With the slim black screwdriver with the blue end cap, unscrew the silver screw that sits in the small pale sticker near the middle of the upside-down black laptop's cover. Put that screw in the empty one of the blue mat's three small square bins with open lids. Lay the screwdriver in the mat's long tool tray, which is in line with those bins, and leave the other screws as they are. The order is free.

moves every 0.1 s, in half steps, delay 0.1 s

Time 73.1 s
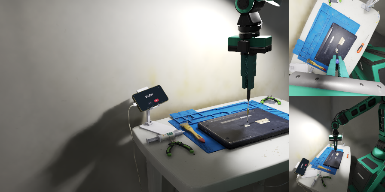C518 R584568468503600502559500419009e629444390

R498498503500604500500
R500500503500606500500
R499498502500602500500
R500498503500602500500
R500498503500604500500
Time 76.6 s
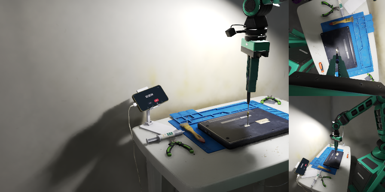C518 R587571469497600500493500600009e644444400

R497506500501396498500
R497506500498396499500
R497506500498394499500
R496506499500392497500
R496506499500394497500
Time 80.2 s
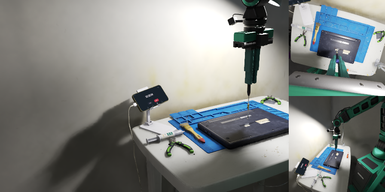C518 R586563468499600503589500545009e632442386

R479496517505516504500e477514523
R458494533511534506500e470518528
R443494546514548508500
R438494553517558514500
R437500550519562518500
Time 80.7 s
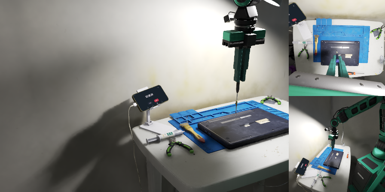C518 R577562476496599511598502519009e628443388

R442502543519562521500
R450508537515562522500
R455512531516562525500
R462516526514560527500
R466520517513558528500
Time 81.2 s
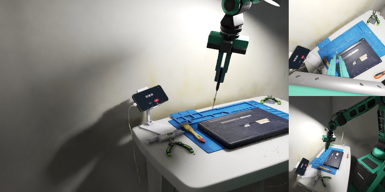C518 R563565487488594531590524463009e623446390

R470526515512560533500
R477526510511558534500
R483530505510556536500
R486532502510550536500
R486534502507538526500
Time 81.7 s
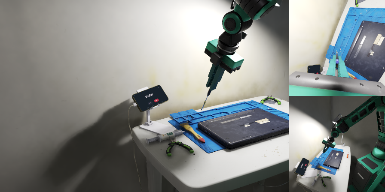C518 R557573491481585548546551428009e620448391

R490530503503520515500
R493528502
R496520502
R497514500e483516518
R498506499e487512513
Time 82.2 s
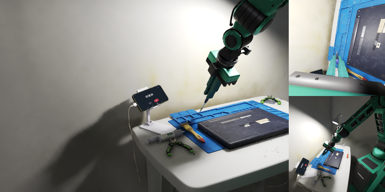C518 R555580492479582553530557424009e616451394

Re493510515
R500498497500502500500
hold
hold
R498496499497516510500
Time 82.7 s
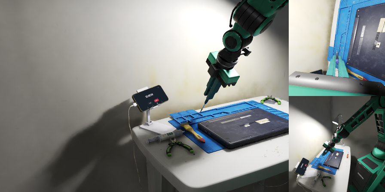C518 R555581492479582553529557423009e614451393

R498492499491536524500
R498490499485554534500
R498488499483564540500
R500490500483568543500
R500492500482568545500
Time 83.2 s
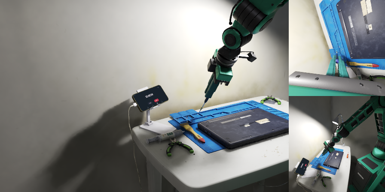C518 R555579492479582553478549416009e616451394

R498494499482568545500
R500494500483568543500
R500494497483568543500
R501496498482570545500
R500496497482570545500
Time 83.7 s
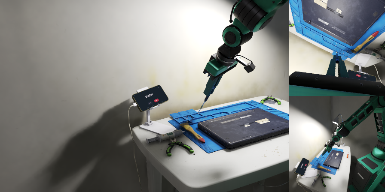C518 R555577492480582553417514446009e619450396

R500498500482568545500
R500500500482568545500
R500500497482568545500
R500500497483568543500
R500502497482570545500e499508520
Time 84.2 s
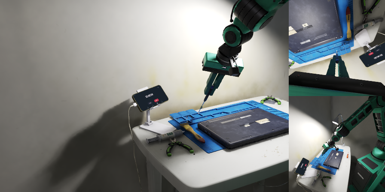C518 R555577492479582553405470510009e621450398

R501504498482568545500
R500502497485568544500
R500504497484570546500
R500506497483566543500
R500508497489546530500
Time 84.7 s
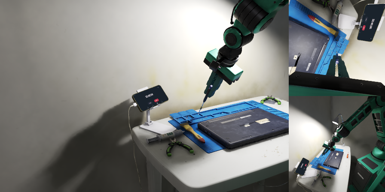C518 R555579492479582554451444567009e622450400

R500510497493524515500
R498508499497510507500
R498502499
hold
hold
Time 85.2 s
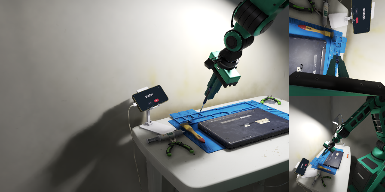C518 R555581492479582553470443576009e622451402

hold
hold
hold
hold
hold
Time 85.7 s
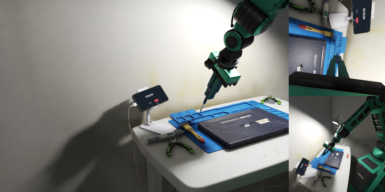C518 R555581492479582553470443576009e622451402

hold
R501500493500502500500
R504502488
R504502485
R504500485
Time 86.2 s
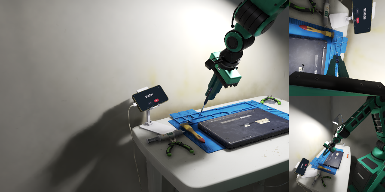C518 R556581491479582553471443576009e622451401

hold
R501498493
R502496491498500499500
R502496488
R502498488
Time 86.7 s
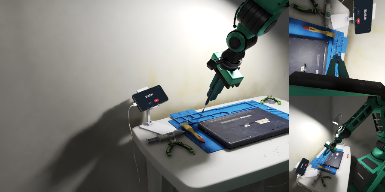C518 R557581489479582554471443576009e623450400

R503498487
R503490490
R502482494
R504478495
R504480498
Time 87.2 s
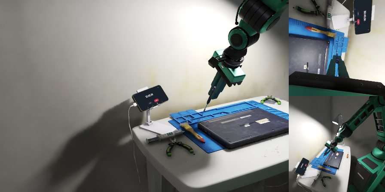C518 R558578487480582553470443577009e624448398

R501486498
hold
hold
hold
R513496510502480481509
R525492523506460461500
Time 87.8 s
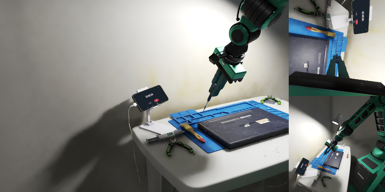C518 R558576487480582553470443577009e626447397

R531490532504446447500
R533488536502438440500
R536490539500434439500
R536492539497432439500e467524525
R533494539493430438509
